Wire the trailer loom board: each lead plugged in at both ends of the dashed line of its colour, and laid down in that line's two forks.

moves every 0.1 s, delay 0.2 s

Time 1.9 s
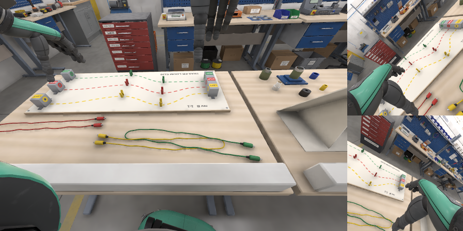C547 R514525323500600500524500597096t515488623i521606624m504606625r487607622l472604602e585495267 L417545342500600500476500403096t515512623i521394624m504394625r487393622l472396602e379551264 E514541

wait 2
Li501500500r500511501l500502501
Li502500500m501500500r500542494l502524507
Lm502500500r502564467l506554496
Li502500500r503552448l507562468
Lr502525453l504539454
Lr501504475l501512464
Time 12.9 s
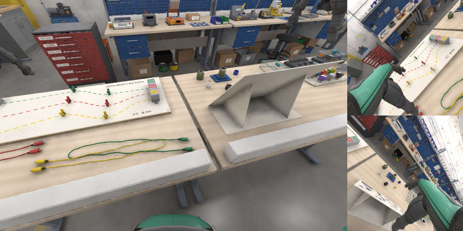C547 R589522346517598511486491599096t515488623i524605624m506606625r490540567l479539560e622523256 L391546323500600500500500400096t515512623i524395624m506394625r490460566l479461560e376557241 E500542

R507499497499507509500
R504499498499504506500
hold
hold
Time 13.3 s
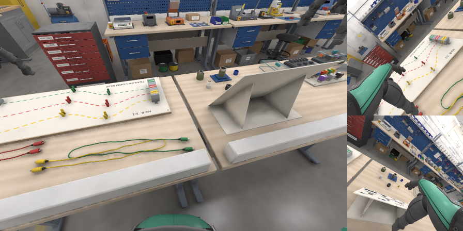C547 R592522344501600509499491600096t515488623i524605624m506606625r490540567l479539560e623524253 L391546323500600500500500400096t515512623i524395624m506394625r490460566l479461560e376557241 E500542

hold
R500506500t500504501i500493501m500496500 L506502500500505500500t500496501i500507501m500504500
R500513500t500510501i500487501m500490500 L514506500500511500500t500490501i500513501m500510500
R501523500t500511501i500486501m500488500 L526510500500520500500t500489501i500514501m500512500
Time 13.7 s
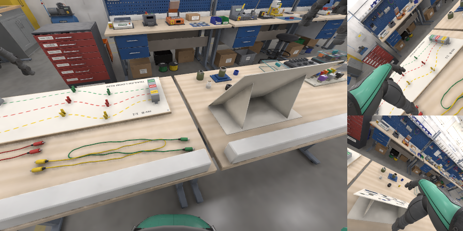C547 R592523344500600508500492600096t515488623i524604625m506606625r490540567l479539560e624524253 L392546323500600500498500400096t515512623i524396625m506394625r490460566l479461560e376557241 E500542

R501529500t500512500i500488500m500488500 L534514500500527500500t500488500i500512500m500512500
R501527500t500512500i500489500m500488500 L541516500500532500500t500488500i500511500m500512500
R500519500501500500500t500513500i500489500m500488500 L543517500500535499500t500487500i500511500m500512500
R500510500t500514500i500489500m500488500 L544518500500536499500t500486500i500511500m500512500
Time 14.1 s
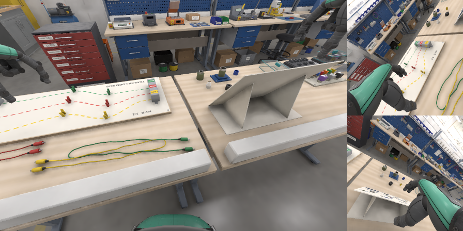C547 R592533343500600508500492600071t515503624i524587626m506591625r490540567l479539560e625527248 L405551324499600500464500407070t515497624i524413626m506410625r490460566l479461560e378560243 E500542

Rt500512500i500488500m500488500 L544518500500535499500t500488500i500512500m500512500
Rt500510500i500488500m500488500 L544518500500535499500t500490500i500512500m500512500
Rt500509500i500494500m500488500 L544518500500535499500t500491500i500506500m500512500
Rt500509500i500494500m500495500 L544519501500536499500t500491500i500506500m500505500
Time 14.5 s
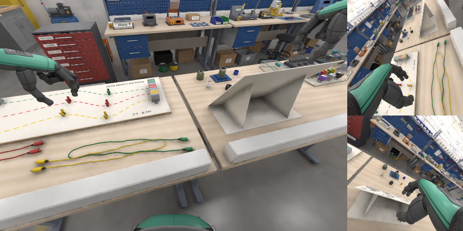C547 R592536344500600509500491600041t515518624i524572626m506575625r490540567l479539560e626528247 L423559324499600500424499435041t515482624i524428626m506425625r490460566l479461560e380562249 E500542

Rt500503500m500495500 L544518501500536499500t500497500m500505500
Rt500503500 L544518500501535499500t500497500
Rt500502499i500497499m500497499r500500499 L544518500501535499500t500498499i500503499m500503499l500500499e521505531
R500500500t501511497i499494498m500495498r500500497l500501498 L544518500500535500500t501489497i499506498m500505498r500499498l500500498e520498531
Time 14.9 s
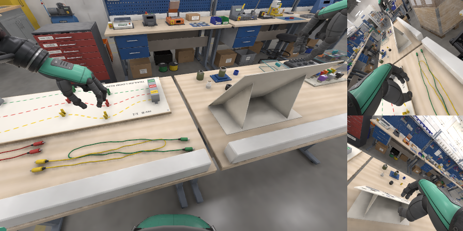C547 R592536343500600509500491600028t515525624i524566626m506568625r490540567l479539560e626528247 L440567324500600500402500480027t515475624i524434626m506432625r490460566l479461560e388566261 E500542

Rt500501500i500499500m500499500r500500499l500501500 L544517500500535500500t500499500i500501500m500501500r500499500l500500499e518491532
Rt500506499i500498499m500497499r500500499l500500499 L544517500500535499500t500494499i500502499m500503499r500500499e522491532
Rt500509498i500496499m500495499r500500497l500500498 L544518500500535499500t500491498i499504499m500505499r500500497l501500498e525490532
Rt499497501i500503501m500502501r500500501l500500501 L544518500500535499500t499503501i500497501m500498501r500500501l500500501e528486532
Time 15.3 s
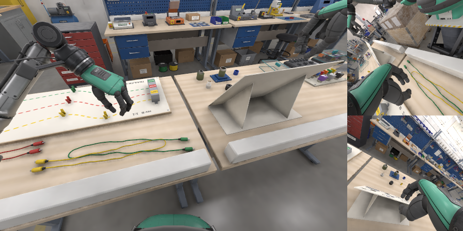C547 R592536344500600509500491600020t516530623i523563625m506565625r490540565l479540559e626528247 L458574324500600500404500530019t516470623i524437625m506435625r490459565l478461559e396564274 E500542

L544519499500535499500e529482532
Rr500500502l500500502 L544518499501535499500i501495501r500500502l500500502e533480532
Rt500497501r500500501 L544518500501535500500t500503501e538478531
L544518500501535500500e544476529
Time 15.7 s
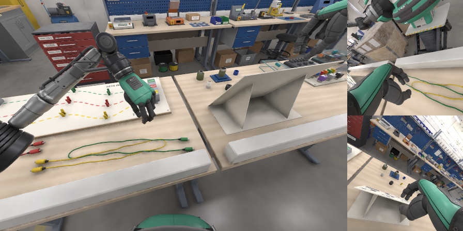C547 R592536344500600509500491600024t514528624i523566626m506566625r490540566l478539559e626528247 L479582324500600500435500576024t514472624i524434625m506434625r490460566l478461560e408557287 E500542

L543519500500534499500e548477525
L540522499500532499500e549484519
L536525499500528500500e548488514
L529529499501523500500e541491509
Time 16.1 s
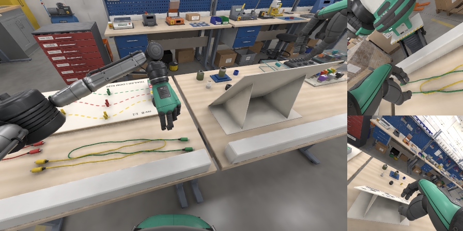C547 R592536344500600509500491600024t515527625i523566626m506567626r490540566l478539559e626528247 L494590325500600499471501596024t515473625i524434625m506433625r490460566l479461560e427549298 E500542

L522529500501517499500e532495504
L514524500501511499500
L508516500500507499500
L504509500
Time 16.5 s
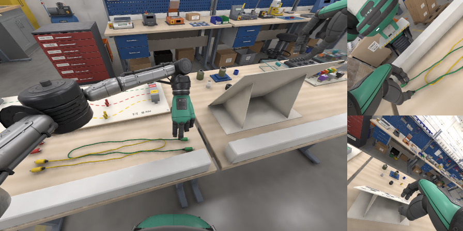C547 R592536344500600509500491600024t515527625i523566626m506567626r490540566l478539559e626528247 L503601325500600500497500600024t515473625i524434625m506433625r490460566l479461560e442547300 E500542

hold
L501501500501500500500
hold
hold
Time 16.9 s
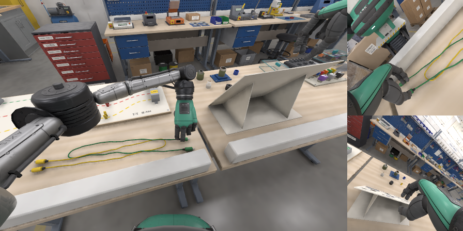C547 R592536344500600509500491600024t515527625i523566626m506567626r490540566l478539559e626528247 L505603325500600500500500600024t515473625i524434625m506433625r490460566l479461560e444548300 E500542

hold
L503504501500499500500
L506510502
L507519502500498500500
L506523502
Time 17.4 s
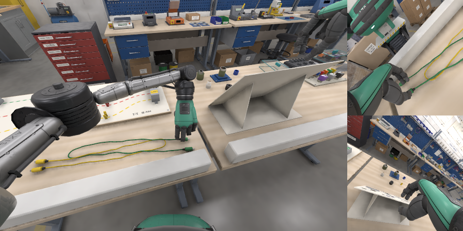C547 R592536344500600509500491600024t515527625i523566626m506567626r490540566l478539559e626528247 L505604325500600500499500600024t515473625i524434625m506433625r490460566l479461560e446549300 E500542

L503520501
L501513500500500500500t500496500i500502500m500503500
L500507500t500494500i500504500m500505500
Lt500494500i500504500m500505500
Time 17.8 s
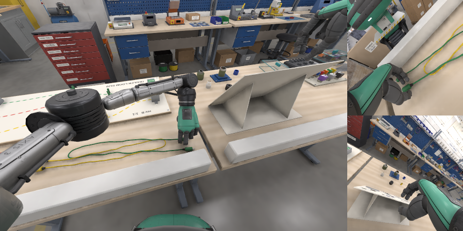C547 R592536344500600509500491600024t515527625i523566626m506567626r490540566l478539559e626528247 L507612326500600500498500600024t515473625i524434625m506433626r490460566l479461560e449552299 E500542

Lt500494500i500505500m500505500
Lt500493499i500505500m500506499
Lt500493499i500505500
Lt500498499i500505500m500500499
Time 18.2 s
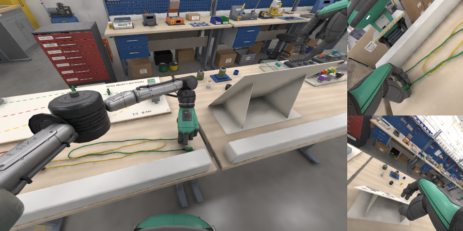C547 R592536344500600509500491600024t515527625i523566626m506567626r490540566l478539559e626528247 L507613326500600500498500600014t515468625i524439625m506439626r490460566l479461560e449552299 E500542

hold
Lt501489497i499503499m500505498r500500499l500500499
Lt502480494i498506497m500510497r500500497l501500497
Lt503473490i498510495m500512495
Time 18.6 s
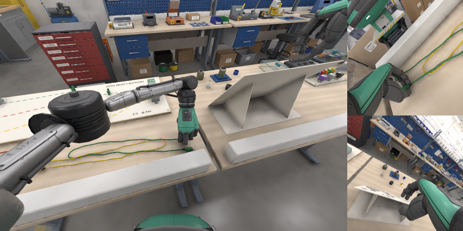C547 R592536344500600509500491600024t515527625i523566626m506567626r490540566l478539559e626528247 L507613326500600500498500600012t515468625i524443626m506440625r490460566l479461560e449552299 E500542

L500501499t503475490r500500497
Li498511496r500500497l501500497
hold
L499499499t502476491i497510496r500500497
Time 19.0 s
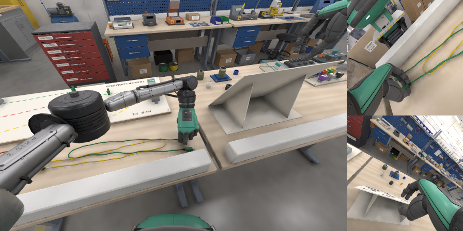C547 R592536344500600509500491600024t515527625i523566626m506567626r490540566l478539559e626528247 L507613326500600500498500600008t515465624i524443625m507441625r490460562l479461556e449552299 E500542

L499496499r500500497l500500498
L496489500499497500500
L492481502500493500500t502480493i498509497m499510496r500499497l500499498e485490503
L481474504500486500500t501483494i499507497m499509496
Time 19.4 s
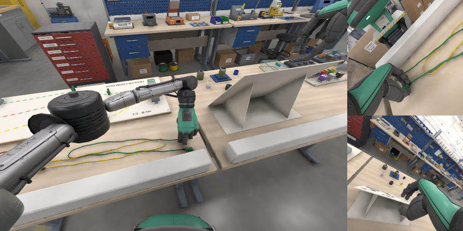C547 R592536344500600509500491600024t515527625i523566626m506567626r490540566l478539559e626528247 L507612326500600500498500600008t515465625i524442625m507441625r490460559l479461554e448552299 E500542

L472470505499479500500l500499499
L462468507498472500500t501482494i499508497r499499499l500499499
L457468509498468500500
L455467509499466500500t501480493i498509497m499511495r499499499l500499499e440489485
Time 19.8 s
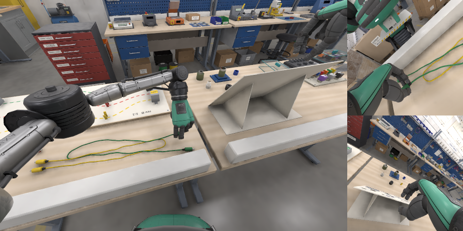C547 R592536344500600509500491600024t515527625i523566626m506567626r490540566l478539559e626528247 L497600328500600499470501595009t515465625i524442625m507441625r490459557l479460552e432548299 E500542

L455467509499466500500t502477491i497510496m499512494r500499499e442487480
L455467508499466499500r500498499e446487476
L455468508499466499500e451488473
L456467509499466499500i498511496e455487470
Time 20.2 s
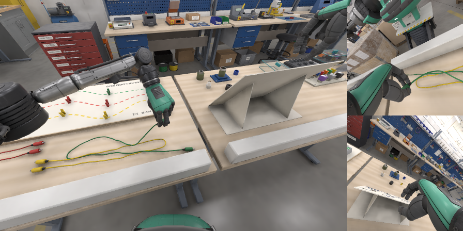C547 R592536344500600509500491600024t515527625i523566626m506567626r490540566l478539559e626528247 L481589331501600499433501575008t515465625i524442625m507441625r490458556l478459551e408543291 E500542

L456469508499467499500e460487469
L458473506499467499500
L460477503499466499500
L463483500499466500500
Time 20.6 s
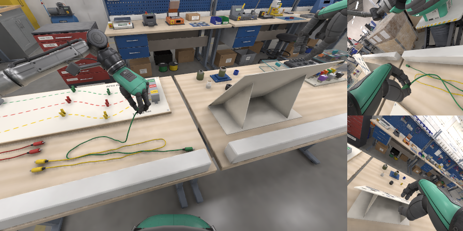C547 R592536344500600509500491600024t515527625i523566626m506567626r490540566l478539559e626528247 L461574334504600499405504530008t515465625i523442625m506441625r490457556l478459551e391538278 E500542

L465488497500466500500
L466491496500466499500
L467493495500466499500
L467492495500467499500
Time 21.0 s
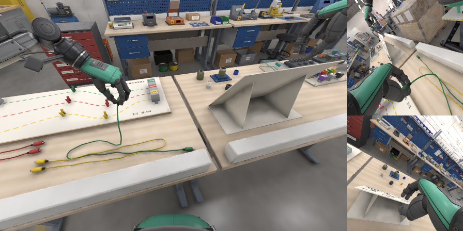C547 R592536344500600509500491600024t515527625i523566626m506567626r490540566l478539559e626528247 L448569334505600501401505488008t515465625i523442625m506441625r490457556l478459551e379536261 E500542

L467492495500467499500
L467492496500466500500
L468493496500466500500
L468492496501466500500
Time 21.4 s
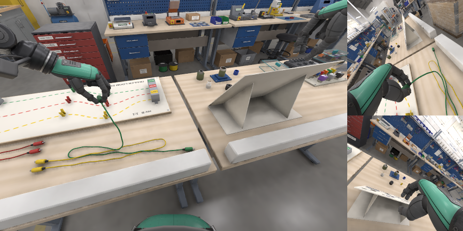C547 R592536344500600509500491600024t515527625i523566626m506567626r490540566l478539559e626528247 L434566332505600504418507444008t515465625i523442625m506441625r490457556l478459551e373533244 E500542

L468492495501466500500
L469492495501468500500
L471493496501471500500
L478495498500477500500
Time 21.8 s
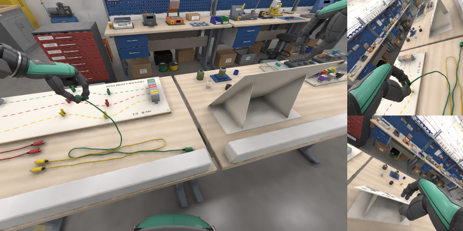C547 R592536344500600509500491600024t515527625i523566626m506567626r490540566l478539559e626528247 L419563330503600508458508410008t515465625i523442625m506441625r490457556l478459551e371531230 E500542

L486496499500484500500t500484494i499507498m499509496
L493498499500492500500
hold
hold
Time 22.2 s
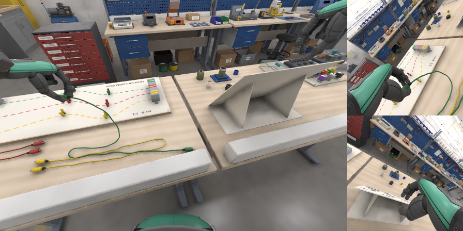C547 R592536344500600509500491600024t515527625i523566626m506567626r490540566l478539559e626528247 L413561329501600509481509402009t515465625i523442625m506441625r490457556l478459551e371530226 E500542

hold
hold
hold
B500504500
B501512500
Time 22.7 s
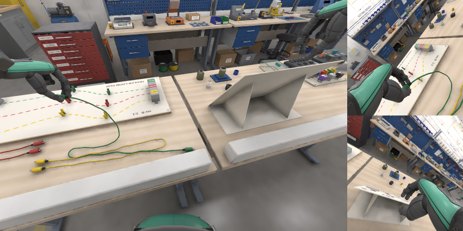C547 R592536344500600509500491600024t515527625i523566626m506567626r490540566l478539559e626528247 L412561329501600509481509402009t515465624i524442625m506441625r490457556l478459551e371530226 E500542

B502522501
B503531501
B503540502
B504547502
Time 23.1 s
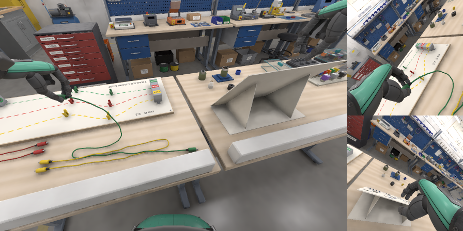C547 R592536344500600509500491600024t515527625i523566626m506567626r490540566l478539559e625528247 L412561329501600509481509402009t515465624i524442625m506441625r490457556l478459551e370530226 E500542

B504553502
B505557502
B505561502
B506563502
